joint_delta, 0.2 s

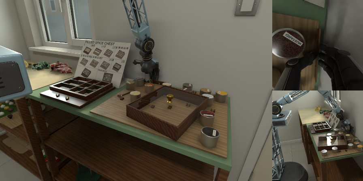R joints -5 59 2 90 24 4 -31, 901 106 37, 45 10 -89, 87 20 46, 2, tips 0 -13 175, 30 12 178, 0 12 178, -30 12 178. Torso joints 577. Base. Camera 94 -457 381, 69 60 -40, 66 -76 0

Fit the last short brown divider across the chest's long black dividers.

R500501501499500499500498t500504498i500497498m500498498r500497498
